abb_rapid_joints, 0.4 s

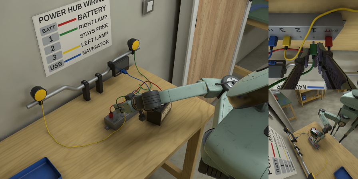R joints 71 99 -75 136 -121 76 -108, 733 -12 944, 77 -1 -64, 1 100 -1, 17. Torso joints 588. Camera 19 647 1823, 54 -57 -62, -72 -69 0
MoveAbsJ [71.2,98.6,-75.4,136.3,-120.5,75.6,-108.4], vmax, fine, tool0;
g_MoveTo 16.8;
Set_torso [588.3];

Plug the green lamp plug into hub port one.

MoveAbsJ [71.1,97.2,-77.2,136.9,-123.0,75.5,-108.6], vmax, fine, tool0;
g_MoveTo 0.4;
Set_torso [589.9];
